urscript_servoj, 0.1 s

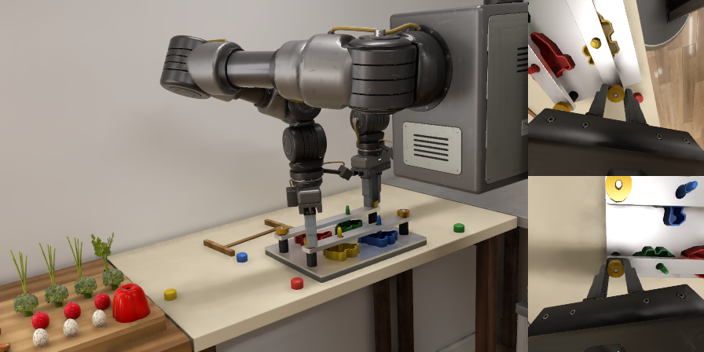R joints 90 13 -105 101 -74 -3 162, 479 -92 920, 0 1 -100, -26 97 1, 27. L joints 96 25 -117 132 -67 -13 -110, 370 183 919, 0 -1 -100, -84 54 -1, 29. Torso joints 791. Base. Camera -558 850 1347, 83 -50 -24, -53 -84 -8
servoj([1.5695, 0.2264, -1.8405, 1.7563, -1.2979, -0.0468, 2.8353]) # right
rq_move(193) # right
servoj([1.6683, 0.4343, -2.0507, 2.2986, -1.1634, -0.2189, -1.9156]) # left
rq_move(188) # left
set_torso([0.791])
set_base([0.000, 0.000, 0.0000])

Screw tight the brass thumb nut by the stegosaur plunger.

servoj([1.5811, 0.2228, -1.8563, 1.7534, -1.2828, -0.0369, 2.8298]) # right
rq_move(213) # right
servoj([1.6725, 0.4334, -2.0580, 2.2943, -1.1651, -0.2110, -2.4334]) # left
rq_move(211) # left
set_torso([0.790])
